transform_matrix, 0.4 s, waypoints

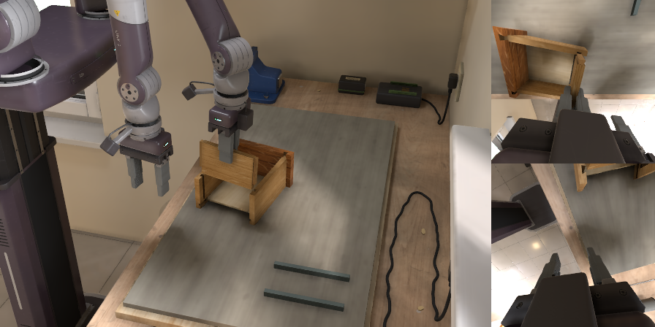R 332 -199 154, 0 0 -100, 98 -20 0, 54. L 467 -89 183, -6 1 -100, -20 -98 0, 11. Base. Camera 798 -1126 846, -23 81 -53, 96 27 -1
right matrix: 0.199 0.980 -0.003 0.332 0.980 -0.199 0.004 -0.199 0.004 -0.004 -1.000 0.154; gripper: 0.054
left matrix: 0.978 -0.200 -0.058 0.467 -0.199 -0.980 0.013 -0.089 -0.059 -0.001 -0.998 0.183; gripper: 0.011
base: 0.000 0.000 0.000

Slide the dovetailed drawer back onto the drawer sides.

right matrix: 0.199 0.980 -0.003 0.332 0.980 -0.199 0.003 -0.199 0.003 -0.004 -1.000 0.154
left matrix: 0.979 -0.196 -0.049 0.468 -0.195 -0.981 0.011 -0.090 -0.050 -0.001 -0.999 0.177; gripper: 0.000
